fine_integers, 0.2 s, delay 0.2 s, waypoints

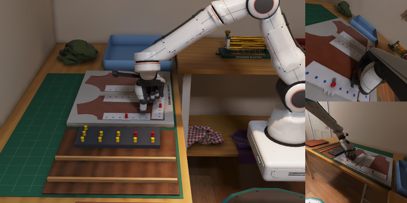R 596 -133 17, 1 0 -100, -6 -100 0, 0, tips 24 52 154, 26 80 156, 9 62 101, -14 57 90, -30 56 81. Base. Camera 562 1293 785, 0 -89 -46, -100 0 1
59644,-13343,1664,-31370,883,-106,0,2417,5172,15434,2595,7968,15592,877,6159,10114,-1359,5736,9043,-3003,5576,8124,0,0,0

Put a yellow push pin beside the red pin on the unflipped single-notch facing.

59638,-13333,2475,-31366,877,-109,0,2441,5448,15334,2580,7737,15496,878,6159,9714,-1459,5736,8643,-2903,5676,7724,49,-3,-1
